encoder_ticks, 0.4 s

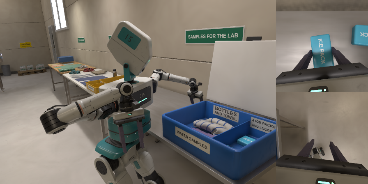R joints 138 76 -105 137 -72 103 93, 309 -313 212, 18 -11 -98, -54 -84 0, 69. L joints 82 115 -97 92 -105 65 60, 218 752 21, 7 34 -94, 98 -22 0, 85. Torso joints 300. Base. Camera 799 -906 687, -58 77 -28, 81 58 -7
3613,2910,852,3612,1234,3223,3108,69,2983,3352,944,3093,852,2785,2731,85,300,0,0,2048

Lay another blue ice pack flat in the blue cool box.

3613,2912,852,3612,1234,3223,3106,69,2979,3369,976,3117,855,2813,2724,77,300,0,0,2048
